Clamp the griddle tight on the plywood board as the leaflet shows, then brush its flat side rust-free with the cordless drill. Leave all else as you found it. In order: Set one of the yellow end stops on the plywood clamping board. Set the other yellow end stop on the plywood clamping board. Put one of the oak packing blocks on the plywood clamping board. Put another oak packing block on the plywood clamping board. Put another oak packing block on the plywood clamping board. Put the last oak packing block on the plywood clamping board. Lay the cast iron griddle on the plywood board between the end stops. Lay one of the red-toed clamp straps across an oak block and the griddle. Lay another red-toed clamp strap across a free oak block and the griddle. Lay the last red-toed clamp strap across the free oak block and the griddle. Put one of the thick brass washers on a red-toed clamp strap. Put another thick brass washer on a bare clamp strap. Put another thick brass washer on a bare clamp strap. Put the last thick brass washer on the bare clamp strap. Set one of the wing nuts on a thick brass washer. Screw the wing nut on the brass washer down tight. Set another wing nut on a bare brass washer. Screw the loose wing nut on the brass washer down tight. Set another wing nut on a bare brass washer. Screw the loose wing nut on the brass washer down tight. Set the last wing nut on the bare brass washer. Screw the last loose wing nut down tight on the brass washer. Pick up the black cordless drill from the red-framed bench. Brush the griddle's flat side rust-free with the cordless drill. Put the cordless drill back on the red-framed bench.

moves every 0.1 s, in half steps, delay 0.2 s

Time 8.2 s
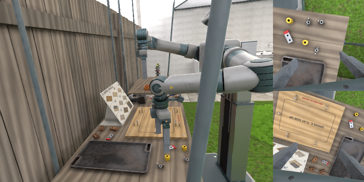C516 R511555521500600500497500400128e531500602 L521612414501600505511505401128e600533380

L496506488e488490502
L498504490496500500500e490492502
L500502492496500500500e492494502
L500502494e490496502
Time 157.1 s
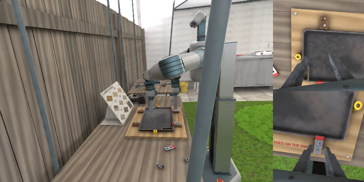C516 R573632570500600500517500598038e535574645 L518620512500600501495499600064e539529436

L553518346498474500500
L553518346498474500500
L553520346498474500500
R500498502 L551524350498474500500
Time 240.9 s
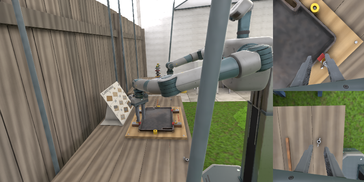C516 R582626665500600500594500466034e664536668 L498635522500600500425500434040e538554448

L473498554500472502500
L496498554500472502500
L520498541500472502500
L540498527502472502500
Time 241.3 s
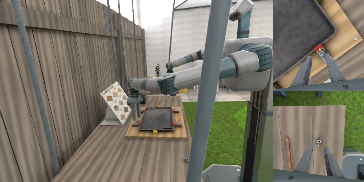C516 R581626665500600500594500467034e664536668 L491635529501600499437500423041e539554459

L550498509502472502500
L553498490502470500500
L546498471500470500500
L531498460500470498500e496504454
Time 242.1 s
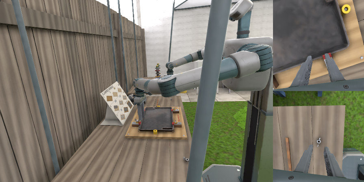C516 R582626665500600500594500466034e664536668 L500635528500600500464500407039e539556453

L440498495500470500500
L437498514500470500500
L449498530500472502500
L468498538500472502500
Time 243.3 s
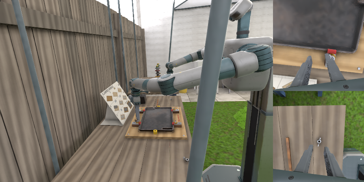C516 R582626665500600500594500466034e664536668 L495635534500600500513500401040e540556461

L487500452500470498500
L467500453500470500500
L451498464500470500500
L441498476500472500500
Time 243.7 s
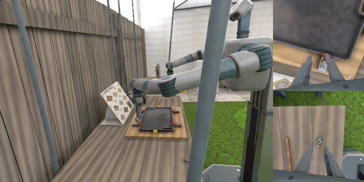C516 R582626665500600500594500466034e664536668 L494635528500600500529500404039e540557455

L440498493500472500500
L452500513500472500500
L473498529500470502500
L493498540500470502500
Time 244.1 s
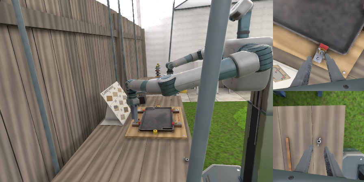C516 R581626665500600500594500467034e664536668 L486635525501600500542500409040e540556458

L514496544500472502500
L532498541500472502500
L546498528500472502500
L554498519502470502500
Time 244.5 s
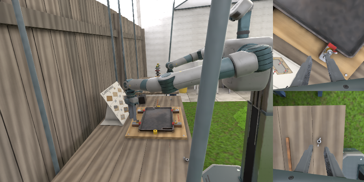C516 R581626665500600500594500467034e664536668 L485635530501600499558499418041e542556468

L547498491502470500500e494510456
L533498468502470500500
L513500449502470500500
L497500442502472498500
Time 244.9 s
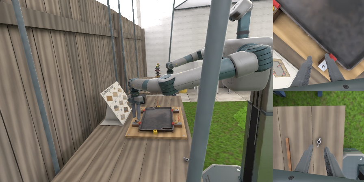C516 R582626665500600500594500466034e664536668 L491635533499600500568500427039e541557465

L487500450500478498500
L483498462500488498488
L496498476
L512498488
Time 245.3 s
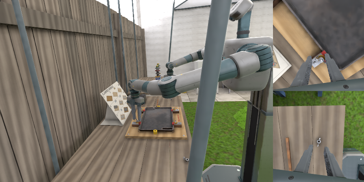C516 R582626665500600500594500466034e664536668 L491635525500600500578500437040e540558456

L517498495
L516498497
hold
L504498499500500500485
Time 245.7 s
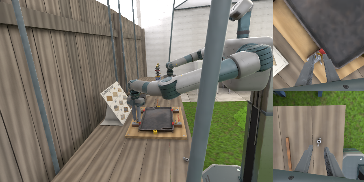C516 R581626665500600500594500467034e664536668 L492635523500600500579500438028e540559453

hold
hold
hold
hold
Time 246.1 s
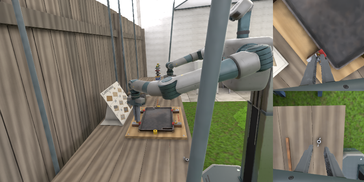C516 R581626665500600500594500466034e664536668 L492635523500600500579500438013e540559453

hold
L504498497500516500500
L504498497500536500500
L504498497500572500500e497490507
L504498497500604500500
L504498497500628500500
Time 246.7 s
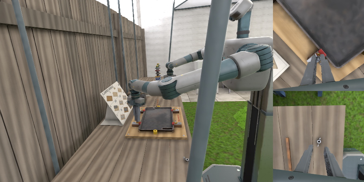C516 R581626665500600500594500466034e664536668 L492635523500600500572500430013e540559453

L504498497500640500500
L501498496500644500500e498486509
L501498496500646500500
L501498496500646500500
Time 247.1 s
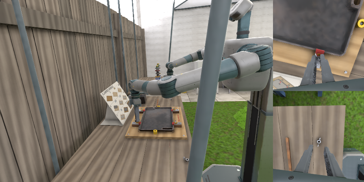C516 R581626665500600500594500466034e664536668 L492635524500600500512500401013e539557453

L501498496500646500497
L502498498500646500509e498488511
L502498498500646500490
L502498498500646502500
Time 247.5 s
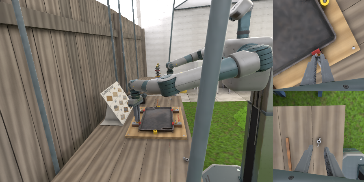C516 R581626665500600500594500466034e664536668 L492635523501600500430500428011e539555453

L502498500500646502505
L502498502500648500500e500490510
L502498502500642500500
L504498499500618500500
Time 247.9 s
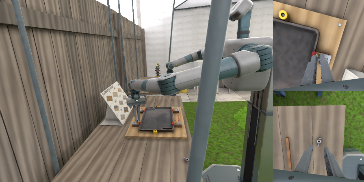C516 R581626665500600500594500467034e664536668 L492635523500600500400500499014e538553453

L504498499502590500500
L504498499502570500500
L504498501502560500494
L504498501500556500500
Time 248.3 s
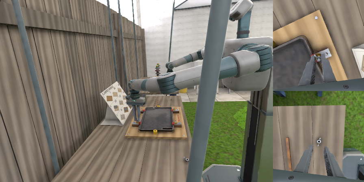C516 R581626665500600500594500467034e664536668 L492635523500600500412500547017e538552453

L504498501500556500500
L502498498500498500500
hold
hold
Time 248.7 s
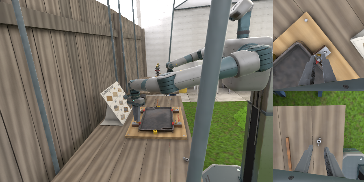C516 R581626665500600500594500467034e664536668 L492635523500600500427500568018e538552453

hold
hold
R502522498500504500500 L504498497500502500520
R504550499500510500500
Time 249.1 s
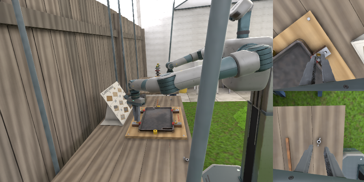C516 R582626665500600500594500466034e664536668 L492635523500600499420500560015e538553453

R506576499500514500500
R506588501500516500500 L502494498
R506586499500514502500 L503474493
R504576499 L509452482502498502500
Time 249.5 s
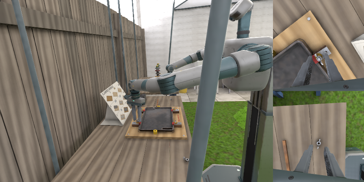C516 R582634665500600500592500462034e663538668 L492636523500600499420501561035e538553453

R504564499 L529446446502494502500e490468425
R504550497502502500476 L549456412500490500500
R501532496 L557474398500490500500
L554486405500490498500
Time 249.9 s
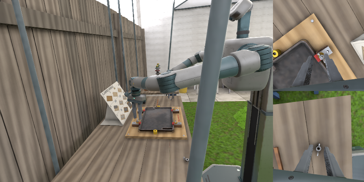C516 R582648665500600500590500457022e659543667 L495629517499600500419499559035e537549443

R502512498500500500500 L548494416500492498500
L543498425500492498500
R502510498498500500493 L542498427500492498500
L543498425500492498500
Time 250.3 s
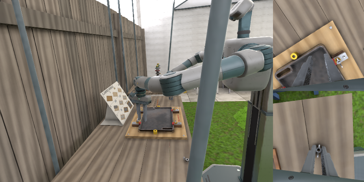C516 R582649665500600501590500457016e659543667 L502627504499600500417499555035e538548430

L543498425500492498500
L543498425500492498500
L541498425500492498500
L541498425
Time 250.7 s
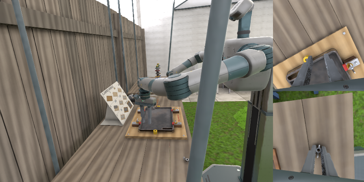C516 R582649665500600500590500457016e659543667 L508627493499600500414499551035e540548416

L541498425500494500500
L542500427500492500500e529492427
L542500427500492500500
L542498427500492498500
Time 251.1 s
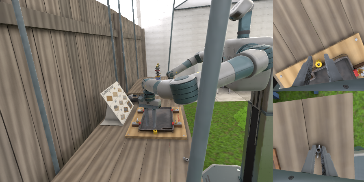C516 R582649665500600500590500457016e659543667 L515627481499600500412499548035e545548404

L542498427500492498500
L541498425500492498500
L541498425500492500500
L542498427500492500500
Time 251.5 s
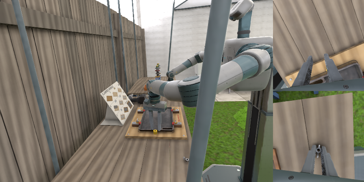C516 R582649665500600500590500457016e659543667 L521627470499600500410499544035e550547392

R502506498 L542498427500492500500
L542498427500494498500
L541498425500494498500
L542498427500492498500
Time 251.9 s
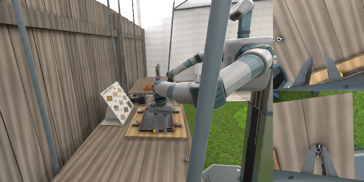C516 R582649665500600500590500457016e659543667 L527627458499600500408499540035e557546381

L542500427500492500500
L542498427500492500500
L542498427500492500500
L542498427500492500500
